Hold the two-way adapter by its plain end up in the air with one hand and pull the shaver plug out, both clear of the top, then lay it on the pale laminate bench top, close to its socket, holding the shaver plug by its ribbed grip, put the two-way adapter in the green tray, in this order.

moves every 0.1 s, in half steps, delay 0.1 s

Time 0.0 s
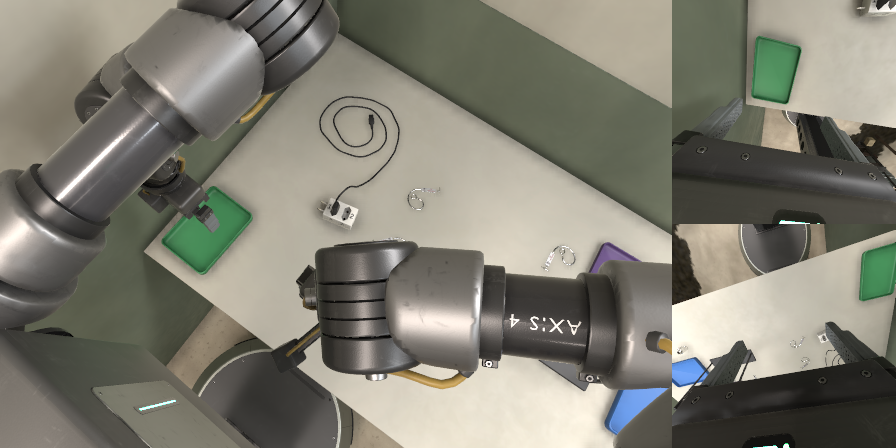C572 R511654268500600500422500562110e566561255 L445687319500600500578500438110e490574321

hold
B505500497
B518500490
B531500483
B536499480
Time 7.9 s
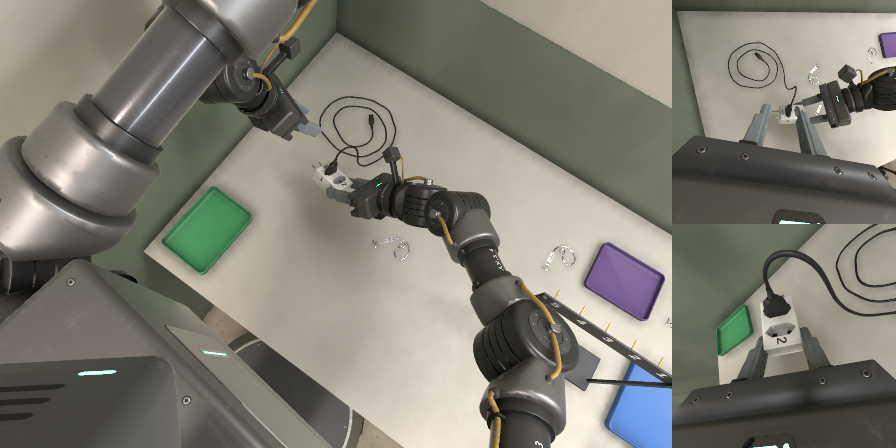C572 R511717343431560541570542558045e569649258 L498678356552583519550488414037e496570339

R474468532476528516500 L500556500502498500500
R484480522484518510500 L500536500e510544504
hold
R500496500 L500500500
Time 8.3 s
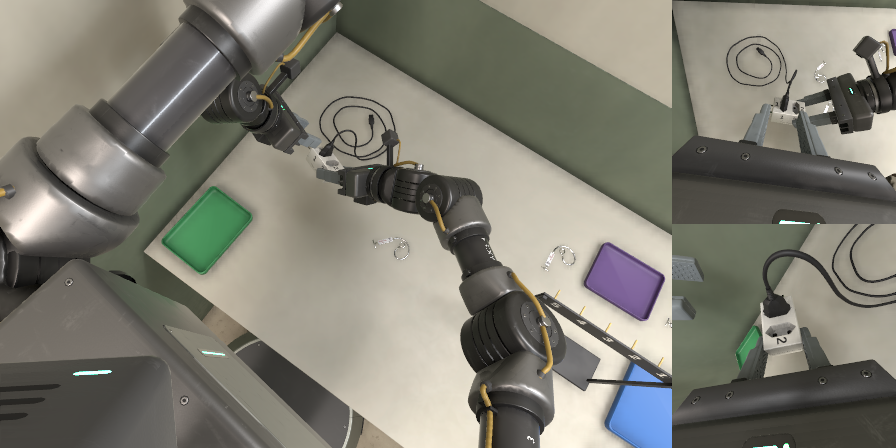C572 R506711349433560543574556538045e565648260 L498688356553583520551488415037e497581341

hold
hold
R500500500
L512518504502500498500
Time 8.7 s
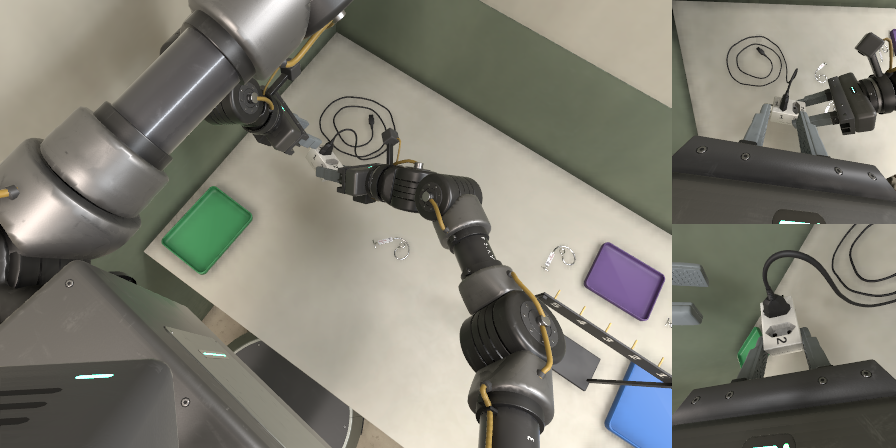C572 R506711349433560544574556537045e565648261 L498688356553583520551489415037e498582341

L532550510e538556474
L546570512e554580458
L548566510
L538550510
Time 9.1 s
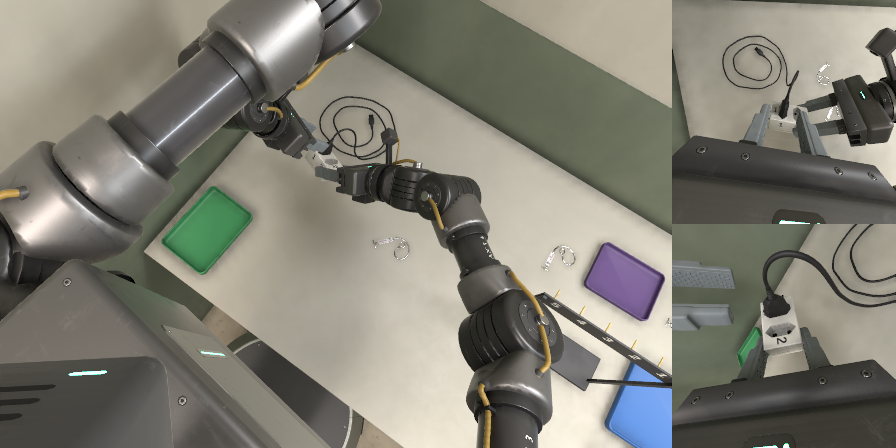C572 R506711349433560543574556537045e565648261 L503696358553582521551489415037e503590337

L526538510
L514526508
hold
hold
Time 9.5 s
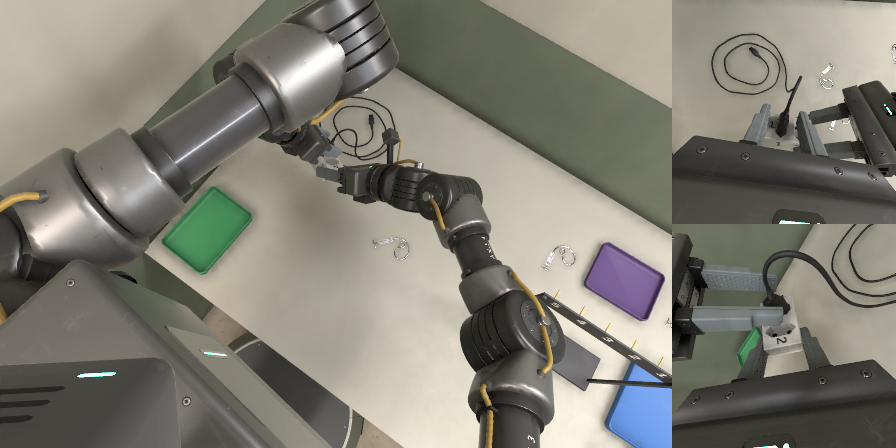C572 R506711349433560543574556537045e565648261 L509704360553582521551489415037e507598333

hold
L500498498500500500463
hold
L500500500
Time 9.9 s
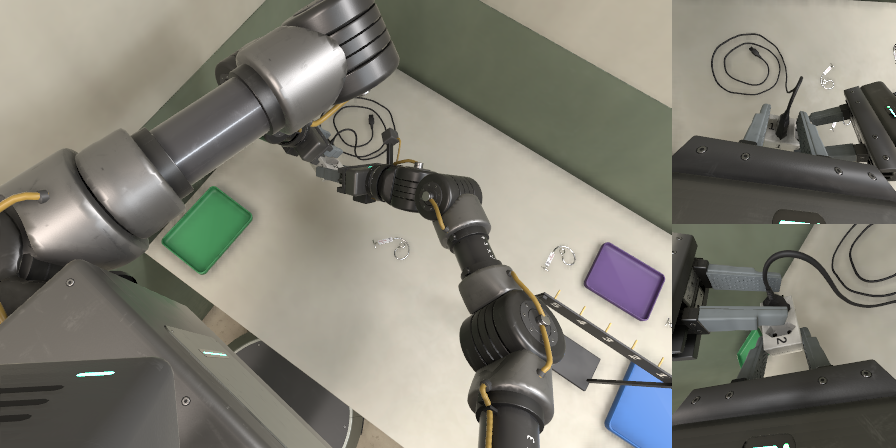C572 R506711349433560543574556537045e565648261 L509705360553582521551489415032e507598333

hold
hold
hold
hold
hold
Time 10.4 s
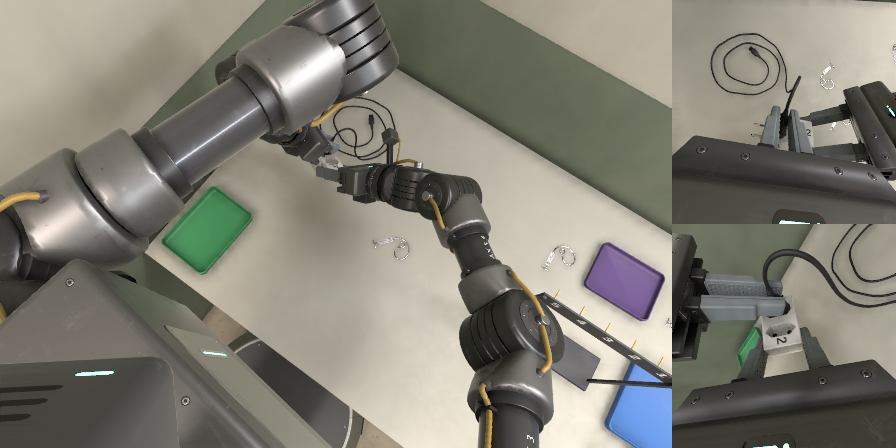C572 R506711349433560543574556537045e565648261 L509705360553582521551489415012e507598333

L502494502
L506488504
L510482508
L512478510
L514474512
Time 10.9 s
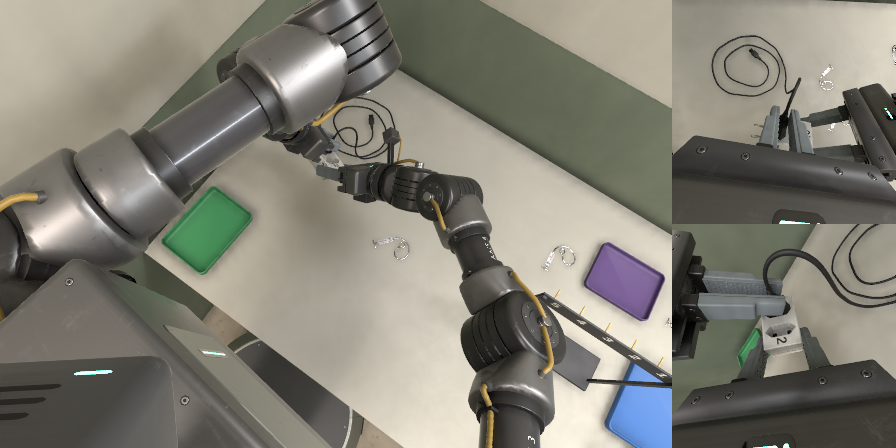C572 R506711349433559544574556537045e565648260 L510703361553582521551489415014e508597332

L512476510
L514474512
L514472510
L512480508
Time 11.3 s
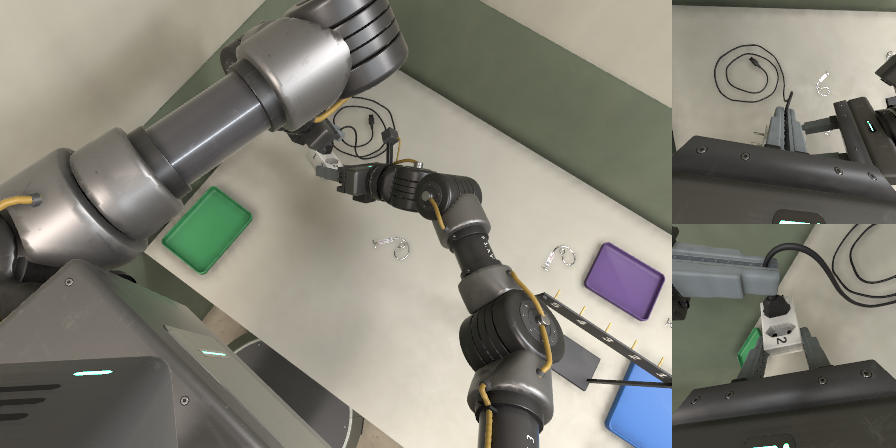C572 R506710349433559544574556537045e565648261 L512698363553582521551489415003e509592331

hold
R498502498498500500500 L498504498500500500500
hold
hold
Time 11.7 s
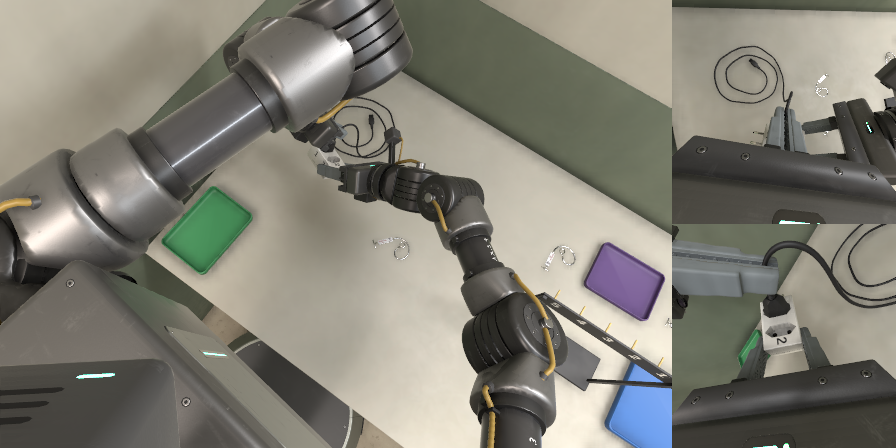C572 R507710350433559545574556537045e566649260 L513698363553583520551489415003e509591330

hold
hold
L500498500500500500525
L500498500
